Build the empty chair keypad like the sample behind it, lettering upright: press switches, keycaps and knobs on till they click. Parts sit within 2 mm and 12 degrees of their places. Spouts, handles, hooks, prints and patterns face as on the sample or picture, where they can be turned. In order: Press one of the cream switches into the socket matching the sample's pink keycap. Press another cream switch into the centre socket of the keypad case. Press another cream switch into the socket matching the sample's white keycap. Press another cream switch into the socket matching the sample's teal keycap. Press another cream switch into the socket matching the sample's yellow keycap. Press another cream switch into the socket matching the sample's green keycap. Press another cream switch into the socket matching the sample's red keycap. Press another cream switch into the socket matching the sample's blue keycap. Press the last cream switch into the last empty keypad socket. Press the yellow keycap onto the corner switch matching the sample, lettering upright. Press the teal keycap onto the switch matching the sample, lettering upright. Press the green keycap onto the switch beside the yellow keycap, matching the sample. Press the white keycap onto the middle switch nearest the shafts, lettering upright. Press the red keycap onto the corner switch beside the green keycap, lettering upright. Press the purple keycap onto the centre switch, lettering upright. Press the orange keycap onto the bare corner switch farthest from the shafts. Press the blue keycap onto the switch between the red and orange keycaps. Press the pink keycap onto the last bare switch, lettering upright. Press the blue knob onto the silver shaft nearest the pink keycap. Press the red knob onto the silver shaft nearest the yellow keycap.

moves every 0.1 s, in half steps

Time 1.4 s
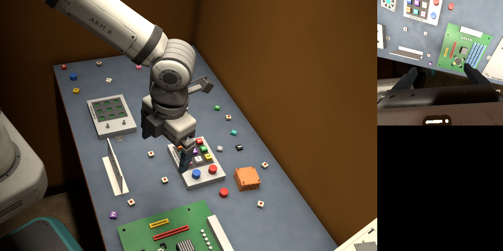C546 R507653380501600500568500427110e424555391

R500500500500500500460
R493512500500502500460
R483528501500502500460
R474546505500504500460
R466558506500504500460
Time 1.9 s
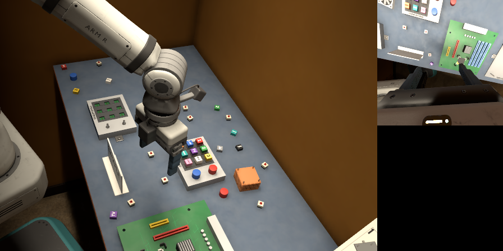C546 R503661380501600500566500425082e424555391

R459568506500506500460
R456574507500506500460
R455576506500506500461
R455578506
R457572505500504500500
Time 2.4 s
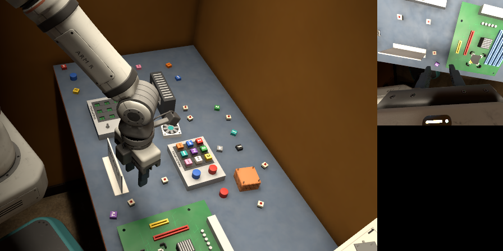C546 R492681382501600500563500422037e427556391

R464564506499506502500
R469552505499506502500
R476542505500504500500
R483526501
R493510500
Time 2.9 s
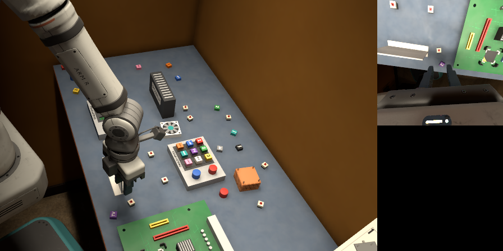C546 R485692383500600500560500420030e432558390

hold
hold
B501500500
B507500500
B515500500
B518500500
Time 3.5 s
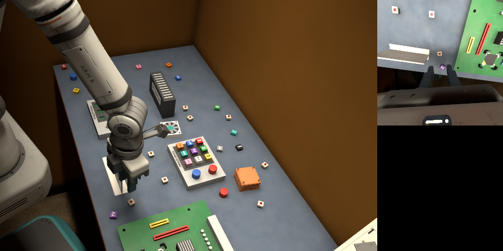C546 R488692386500600500560500420030e435558392

B512500500
hold
hold
hold
hold
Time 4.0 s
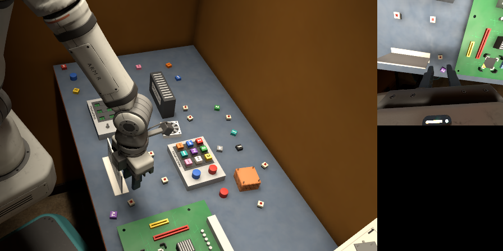C546 R490692387500600500560500420030e437558394

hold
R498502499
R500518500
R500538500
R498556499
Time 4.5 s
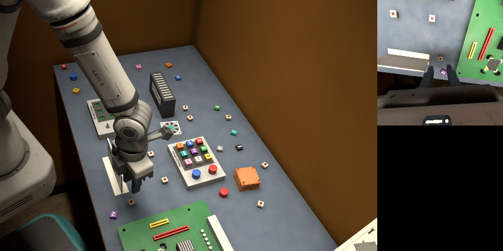C546 R490698387500600500560500420030e441559394

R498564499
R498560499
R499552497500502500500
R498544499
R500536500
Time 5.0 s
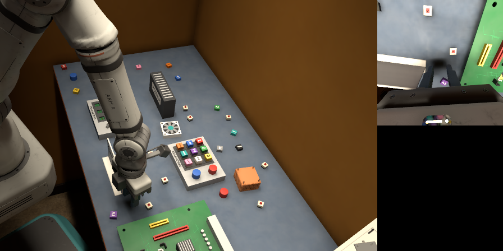C546 R489713387500600500559500419030e455567391

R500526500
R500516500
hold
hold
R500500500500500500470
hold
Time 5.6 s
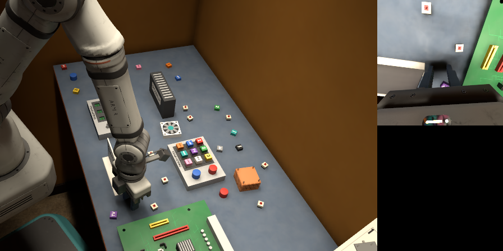C546 R489716387500600500559500419030e459569391

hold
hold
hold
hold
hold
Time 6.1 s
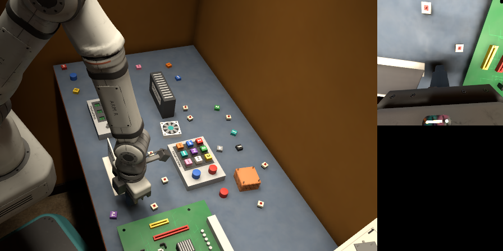C546 R489716387500600500559500419000e459569391

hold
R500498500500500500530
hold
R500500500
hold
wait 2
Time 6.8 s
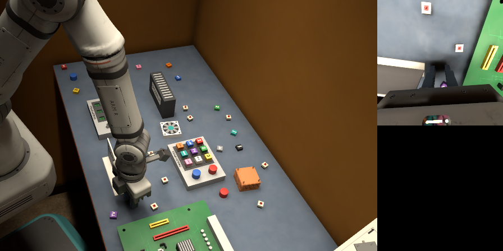C546 R490716387500600500559500419026e459569391

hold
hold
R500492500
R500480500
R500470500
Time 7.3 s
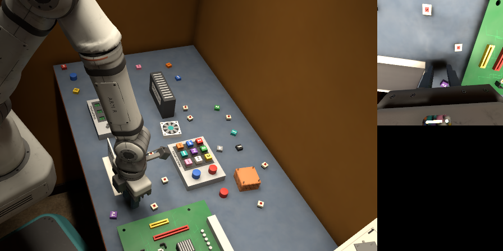C546 R490713387500600500559500419030e457568391

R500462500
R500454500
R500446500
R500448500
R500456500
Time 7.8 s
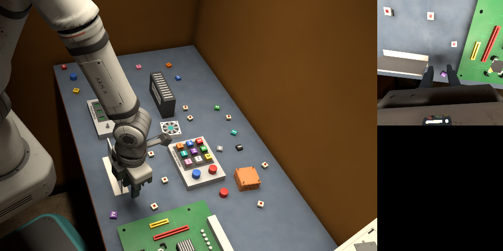C546 R489700387500600500559500419030e445561393

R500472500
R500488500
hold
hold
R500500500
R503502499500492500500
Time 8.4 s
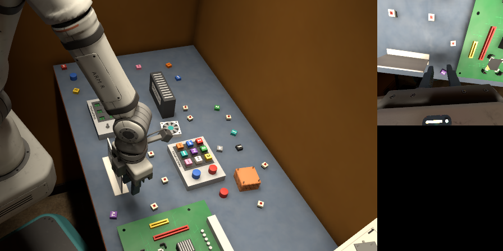C546 R489697387500600500559500419030e442560393

R507506500500480500500
R513510501500466500500
R517514503500452500500
R518516501500438500500
R521518501500426500500
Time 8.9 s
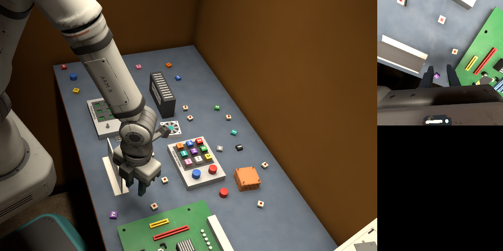C546 R493700387500600500584500446030e447562393

R521518501502418501500
R522518502503416499500
R521518501501416498500
R520518502500418500500
R520518502500424500500
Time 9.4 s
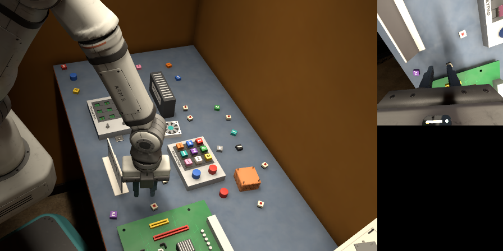C546 R499705387500600500598500520030e454566393

R518516501500436500500
R515514502500450500500
R512510500501464498500
R507506500501478498500
R503502499500490500500
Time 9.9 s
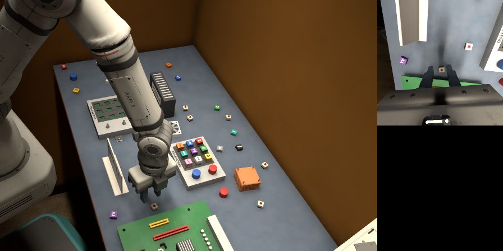C546 R502709387500600500581500558030e458569392

hold
hold
R512504488500504500500
R519510479500506500500
R515522483
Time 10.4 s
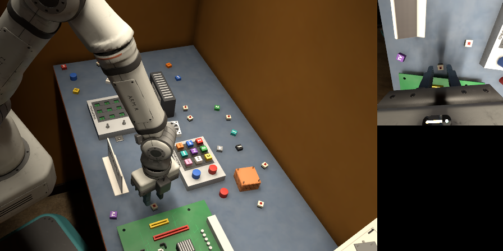C546 R505710385500600500582500558030e460570391

R504530493
R500526500
R500518500
hold
hold
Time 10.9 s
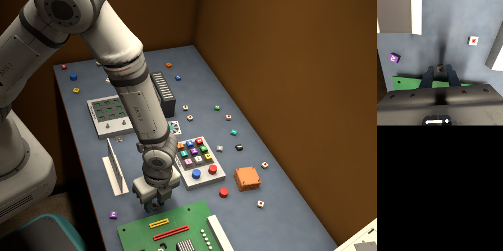C546 R505716385500600500582500557030e465574390

R500500500500500500470
hold
hold
hold
hold
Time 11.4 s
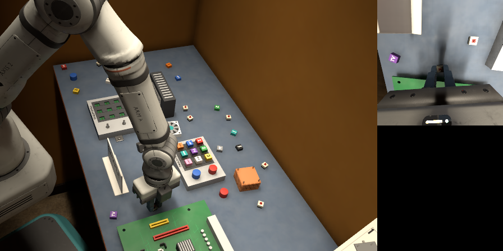C546 R505716385500600500582500557014e465574390

hold
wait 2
R500486500
R499472502
R491462515500502500500
R481460533500504500500
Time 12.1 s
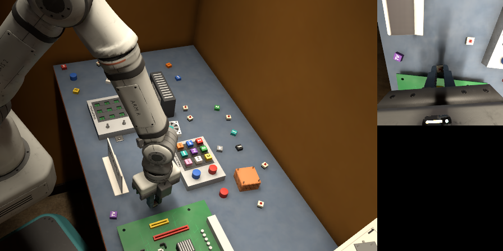C546 R504711386500600500582500557014e461570391

R467462555500506500500
R455468571500508500500
R448472583500506500500
R444476590502506501500
R443482592502506501500
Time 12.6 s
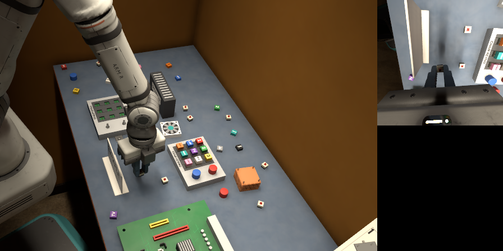C546 R493702405500600500585500552014e448562402

R443484592502506501500
R442488593502506501500
R442490593500508500500
R444492594500508500500
R443496596502506501500
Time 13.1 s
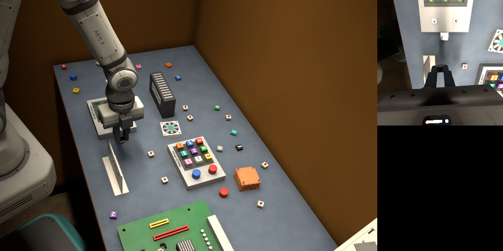C546 R477699430501600499589500546014e437559413

R443500596502506501500
R444504594502506501500
R449508586502506501500
R455514576502508501500
R467522559
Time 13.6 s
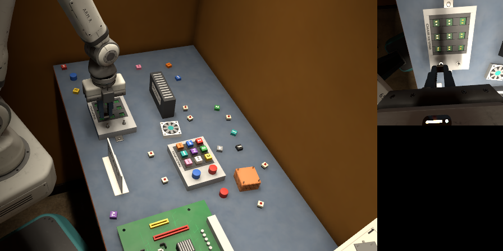C546 R463700454500600499591500541014e431559425

R477528542502504501500
R489528522
R496524507
R500514500
hold
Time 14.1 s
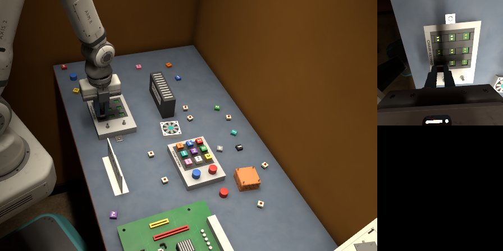C546 R459707459500600500592500540014e435563432

hold
hold
R499508502
R498514503
R498520503
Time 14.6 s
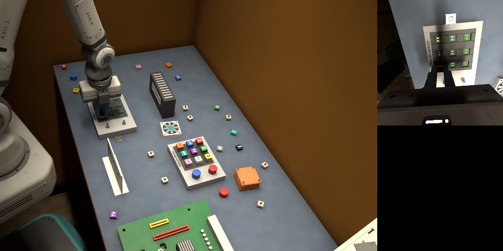C546 R459709460500600500592500539014e436564434

R499520502
R500514500
hold
hold
R498512499
R498516499
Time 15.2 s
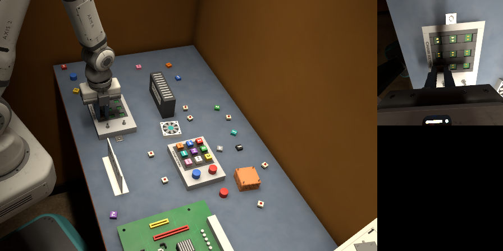C546 R459710460500600500592500540014e437565436

R498522499
R498526499
hold
hold
R498510499
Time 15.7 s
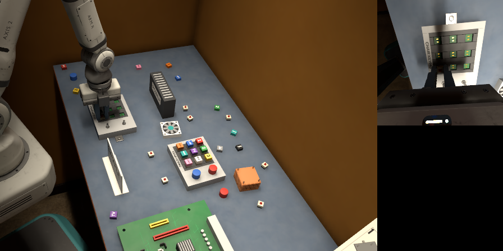C546 R459711460501600501592499540014e438565436

R498500499
R498498499
R498496499
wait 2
R498496499500502500510
R498496499500502500508
hold
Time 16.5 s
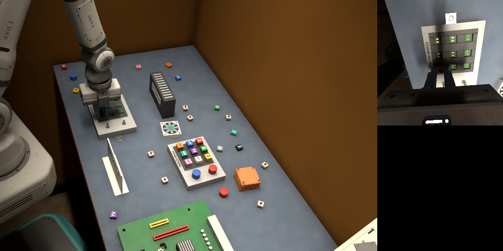C546 R459711460500600500592499539019e437565436

hold
R500494500
R502482501
R506470494
R516464484500498500500
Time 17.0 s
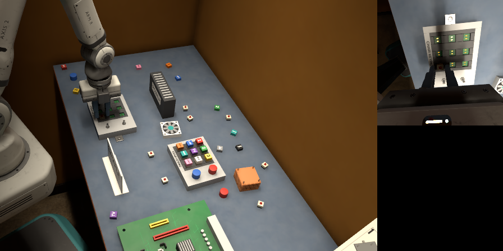C546 R460707459500600500592500539022e435563433

R530470469500498500508
R548482454500498500500
R561494441499496502500
R569502432
R573508429498498499500
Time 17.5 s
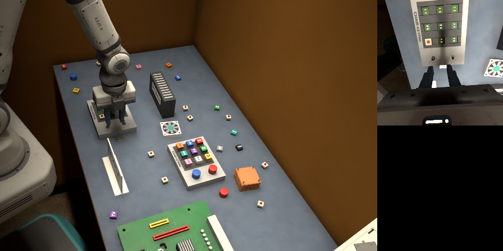C546 R473703446499600500591500541030e439561423

R573512429499498497500
R573516429500496500500
R573516429
R573516429498498499500
R573514429498498499500
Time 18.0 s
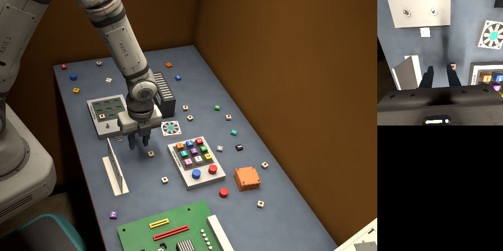C546 R492707427499600501590500543030e452566414

R568512433498496499500
R562510439
R551508449499498497500
R541506462
R527502474500498500500
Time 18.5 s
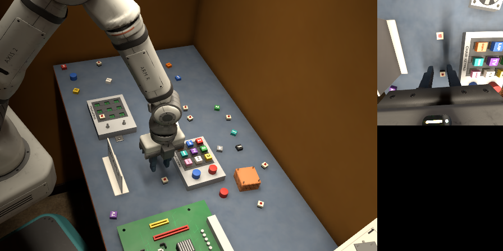C546 R508709412500600500589500545030e461570406

R512500488
hold
hold
hold
R500500500
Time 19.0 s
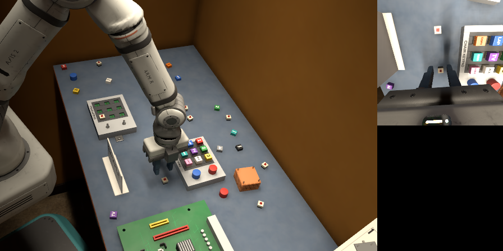C546 R509709411500600500589500546030e462571405

R505502491
R512508477500504500500
R513518475
R505528487
R501528498
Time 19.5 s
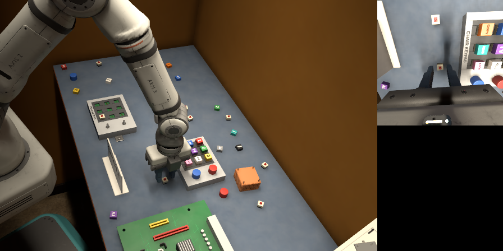C546 R511714407500600500590500544030e465574403

R500522500
R500512500
hold
hold
R500500500500500500470
hold
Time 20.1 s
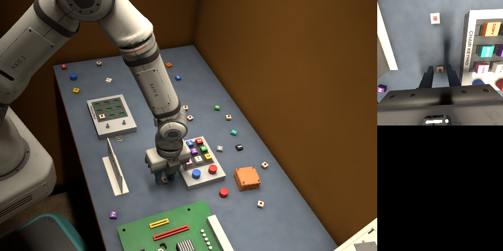C546 R511716407500600500590500544030e468575404

hold
hold
hold
hold
hold
hold
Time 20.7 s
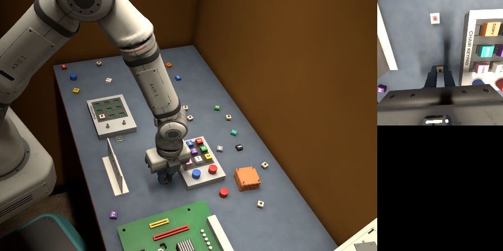C546 R511716407500600500590500544014e468575404

R498486499
R497472501
R491462511
R482462526500502500500
R468466546
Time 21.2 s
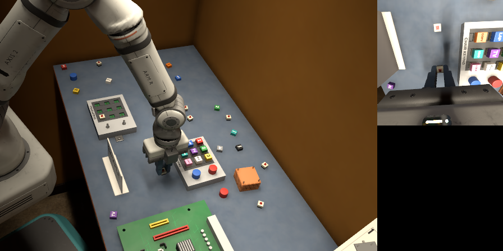C546 R508708411500600500590500543014e462571405

R454472561
R446478570500502500500
R442482575
R439484578
R441488579500502500500
